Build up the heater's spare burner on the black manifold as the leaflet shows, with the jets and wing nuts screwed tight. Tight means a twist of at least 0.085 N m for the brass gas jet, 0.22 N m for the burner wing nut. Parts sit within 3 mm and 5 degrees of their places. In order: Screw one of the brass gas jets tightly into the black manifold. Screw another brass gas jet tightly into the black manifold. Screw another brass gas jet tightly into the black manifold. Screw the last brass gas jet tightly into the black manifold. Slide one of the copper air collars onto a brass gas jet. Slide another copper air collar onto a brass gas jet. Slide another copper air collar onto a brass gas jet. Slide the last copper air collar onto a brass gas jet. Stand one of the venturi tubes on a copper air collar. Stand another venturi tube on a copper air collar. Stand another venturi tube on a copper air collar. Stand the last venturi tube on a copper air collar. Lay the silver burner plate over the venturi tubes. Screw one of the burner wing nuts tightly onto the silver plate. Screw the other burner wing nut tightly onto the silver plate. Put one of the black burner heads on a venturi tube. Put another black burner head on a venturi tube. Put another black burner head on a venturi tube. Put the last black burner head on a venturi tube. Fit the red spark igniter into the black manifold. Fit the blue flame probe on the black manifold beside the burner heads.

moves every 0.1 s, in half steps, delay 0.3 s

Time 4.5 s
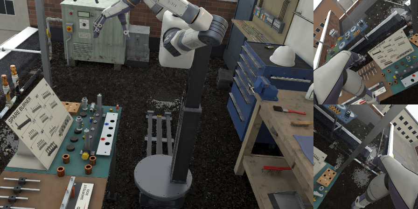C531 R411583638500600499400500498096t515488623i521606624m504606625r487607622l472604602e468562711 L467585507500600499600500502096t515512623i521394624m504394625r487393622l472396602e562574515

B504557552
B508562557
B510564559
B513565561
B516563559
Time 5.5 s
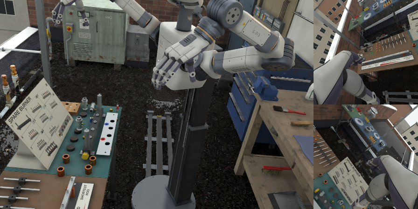C531 R424583521500600501408500460096t515488623i521606624m504606625r487607622l472604602e448562616 L525586420500600500592500540096t515512623i521394624m504394625r487393622l472396602e608574468

B509518520
B505508509
hold
hold
hold
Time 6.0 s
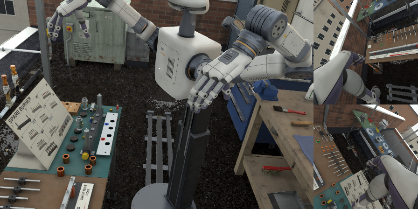C531 R432583488500600501413500450096t515488623i521606624m504606625r487607622l472604602e445562582 L544586400500600500587500550096t515512623i521394624m504394625r487393622l472396602e623574456

hold
hold
hold
hold
hold
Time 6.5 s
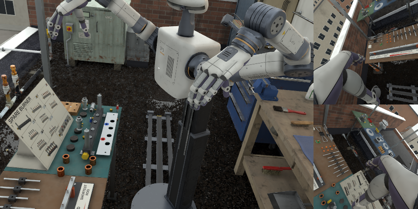C531 R431583491500600500413500450096t515488623i521606624m504606625r487607622l472604602e445562581 L543585402500600500587500550096t515512623i521394624m504394625r487393622l472396602e623574456

hold
hold
hold
Ri499500500m500490500r500497501
Ri497500500m500466493r500476499l501488505
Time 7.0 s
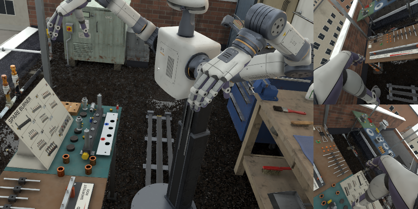C531 R431583490500600500413500450096t515488623i521606624m504606625r487607622l472604602e445562581 L543585402500600500587500550096t515512623i521394624m504394625r487393622l472396602e623574456

Ri495500500m501445471r501442481l504457504
Ri495500500m502452457r502441455l507438480
Rm502475462r502464451l505451456
Rm501493481r501490469l503479458
Rm500498493r501499489
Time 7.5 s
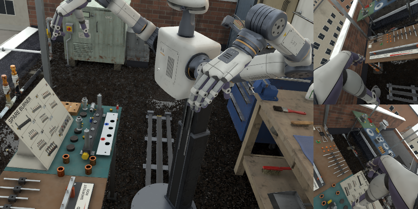C531 R431583490500600500413500450078t515488623i517605624m505558607r488561612l474573609e445562581 L543585401500600500587500550096t515512623i521394624m504394625r487393622l472396602e623574456

Rm500499495
Rr500500498l501500498
Rr500500498l501500498
R500504504500502500500t500507502i500488502r500501496l500501497
R498518520502510501500t500512502i500483502l500501498
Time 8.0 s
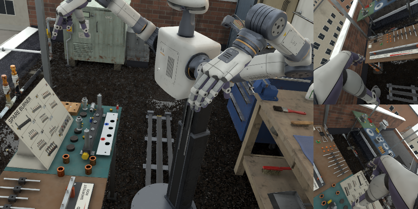C531 R431583490500600500413500450072t515488623i515605624m506543576r490540570l479538562e445562581 L543585402500600500587500550096t515512623i521394624m504394625r487393622l472396602e623574456

R496538539503518502500t500511501i500485501
R492556558506528501500t500511500i500489500
R490570573507534500500t500509500i500489500
R488578576507538500500t500510500i500489500
R488580574508538502500t500510500i500489500
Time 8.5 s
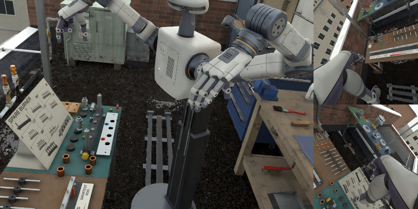C531 R431588495499600502409500458051t515500625i515588626m506543575r490540566l479539560e443562584 L543585401500600500587500550096t515512623i521394624m504394625r487393622l472396602e623574456

R486582573509540501500t500509500i500488500e490510533
R487580571509538501500t500509500i500494500e500496532
R486578573509538501500t500509500i500494500e498498531
R486576573507538500500t500510500e501496526
R484576576508538498500t500503499i500494499e501498526
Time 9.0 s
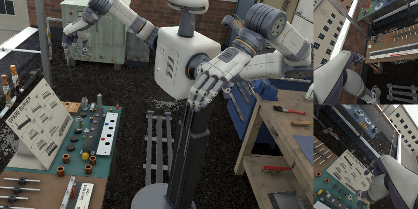C531 R427609515500600508400501492028t515514625i515571626m506543574r490540566l479539560e439566595 L543585402500600500587500550096t515512623i521394624m504394625r487393622l472396602e623574456

R483574578508538498500t501513497i502485496m500500498r500500498l500500498e495508525
R484574581508538498500t500505499i500496499m500501500r500499500l500501500
R484574581508538498500t500511498i501493498m500500498r500500498l500500498
R484572581508538498500t499497501i498509502m500500501r500500501l500500501
R483574582508540498500
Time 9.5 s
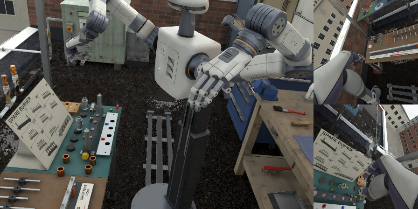C531 R424629535505599514404501527008t516528623i516559624m506543573r490540565l479539559e439566603 L543585402500600500587500550096t515512623i521394624m504394625r487393622l472396602e623574456

R483574582506540497500
R485572582507538495500
R485572582507538495500i500501500e490536538
R484574583505538496500e493536540
R485574582505538496500e492546546
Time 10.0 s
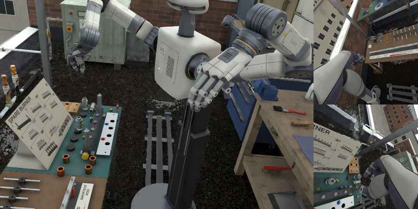C531 R420649557513598517419501559012t515527624i515566625m506543574r490540566l479539559e434575612 L543585402500600500587500550096t515512623i521394624m504394625r487393622l472396602e623574456

R485572582505538496500e491556548
R484574583505540496500
R485574582503538495500
R485576582503538495500
R486574580503538495500
